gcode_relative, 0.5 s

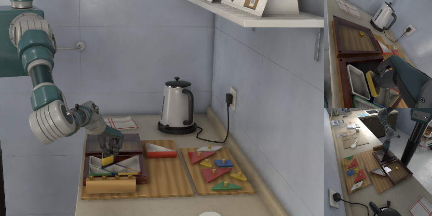R 317 -104 73, 8 4 -100, 87 48 9, 0, tips 15 42 124, 23 53 126, 6 53 125, -10 42 56, -22 42 51. Base. Camera -150 -1790 744, 35 90 -27, 93 -36 2

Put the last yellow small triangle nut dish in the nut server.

G91 G1 X-0.7 Y0.0 Z-12.8 A0.0 B0.0 C0.0 S0.2
